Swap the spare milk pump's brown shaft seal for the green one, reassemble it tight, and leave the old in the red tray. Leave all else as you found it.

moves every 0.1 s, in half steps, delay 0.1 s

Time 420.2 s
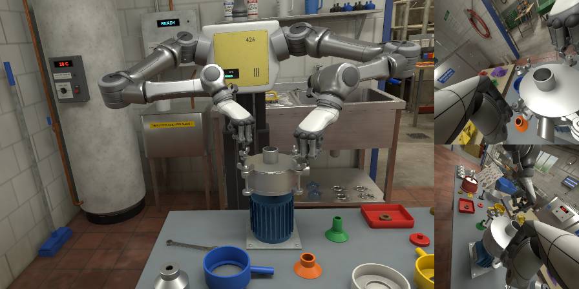C519 R515582482500600500564500423000t522548587i519550634m506547580r489543571e411537520 L553583442500600501577500564000t523452587i519452633m506453580r489457571e643528513

R513500451i499504502 L444500501i499495502
R482500454 L451498531
R459498466 L469496551
R445496491i499504501 L498496558
R445496517e454488528 L523498550i500501500
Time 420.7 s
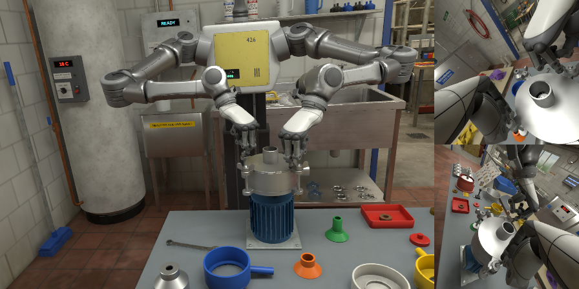C519 R514583471500600501564501423000t522548587i519552635m506547580r489543571e414535518 L544583446500600500577500564000t523452587i518445636m506453580r489457571e638530510

R462498542e462494526 L543498528i500501500
R483500554i499502501 L551498503i500503499
R513500551 L546500476i501505499
R536500539i500499500 L530500455i501508498
R550500517i500499500 L507498449i501507498
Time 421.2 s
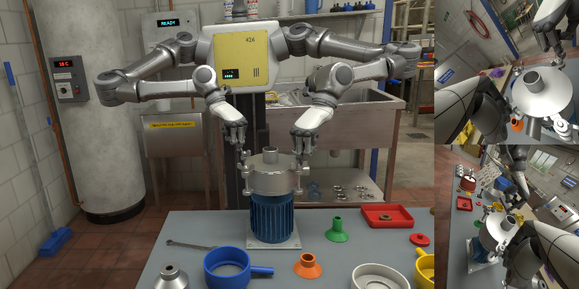C519 R509582481500600500564500423000t522548587i518556636m506547580r489543571e406535523 L553583448500600500577500564000t523452587i518446635m506453580r489457571e645529515

R550500497i500498499 L486498455i500502499
R536500480i500499500 L471498473
R522498474 L467498489i499497501
R508498481 L476498498i499495502
R501498492 Li498493503
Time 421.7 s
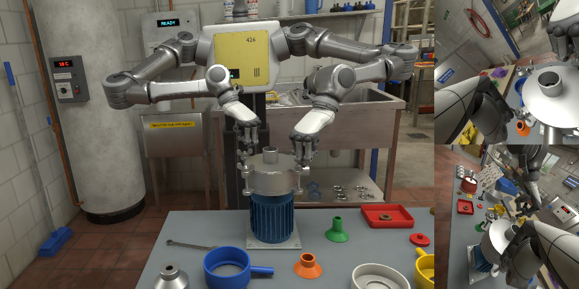C519 R518583478500600501564501423000t522548587i520545632m506547580r489543571e415537518 L549583441500600500577500564000t522452587i520457631m506453580r489457571e639529511

Ri498509503 Li498492504
Ri498510504 Li498490504
Ri498511504
Ri498512504 Li498490503
Ri497513504 Li498490503
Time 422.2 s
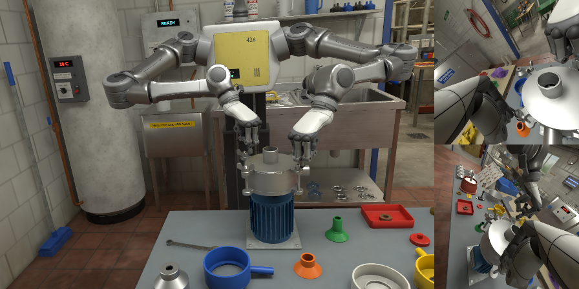C519 R519583478500600500564500424000t522548587i520545632m506547580r489543571e415537518 L549583441500600500577500564000t522453587i520455632m506453580r489457571e639529510

Ri497514505 Li498490503
Ri497514505 Li498489503
R497500494i497514505 L490500501
R499500488i497515504 L486500503i498488504
R496500484 L480500504i497487504
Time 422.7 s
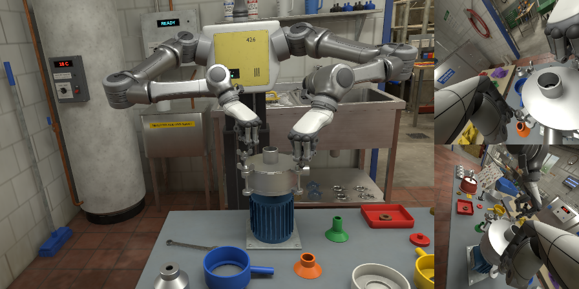C519 R519583478500600501564500424000t522548587i520546632m506547580r489543571e415537518 L549583441500600500577500564000t522453587i519454633m506453580r489457571e639529510

R496498482 L478500506i497486504
R494498480i498513504 L477500508i497483505
Ri497514504 Li497482505
Ri497517505 Li497482505
Ri497518505 Li496480505
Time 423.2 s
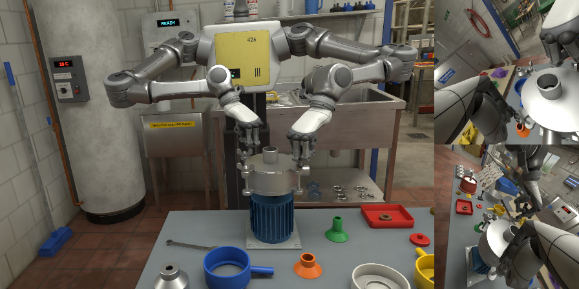C519 R519583477500600501565501424000t522546587i520543631m506547580r489543571e415537517 L549583441500600500576500565000t522453587i519453633m506453580r489457571e638530510

Ri496520506 Li496480505
Ri496521506 Li496479505
R491496487i496522506 Li496478505
R491496485i496523506 Li496477505
Ri496524506
R490496483i496525506
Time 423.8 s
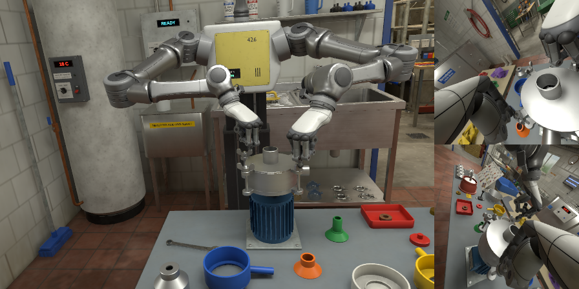C519 R519583476500600501565501424000t522546587i520544631m506547580r489543571e415537517 L549582442500600500576500565000t522453587i519451633m506453580r489457571e638530510

Ri495526506 Li496477505
Ri495527506
Ri495528506 Li496476505
Ri495529507
R491496489i495530507 L482502502i496475505
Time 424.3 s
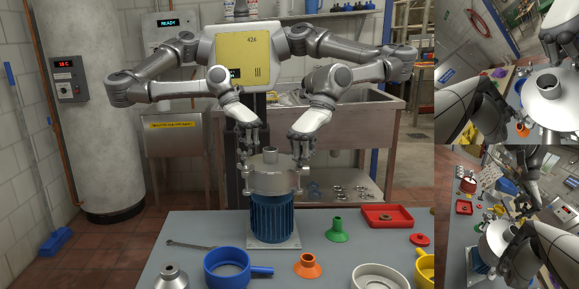C519 R519583476500600501565501424000t522546587i520544632m506547580r489543571e415537517 L549582442500600500576500565000t522452587i519452633m506453580r489457571e638530510

R496498496i494532507 L490502497i496474505
R497498508i494533507 L501502494i496474505
R496498516i494533506 L514502499i497481502
R494498517 L523498506i500501500
R497492510i495527502 L519490508i502514497
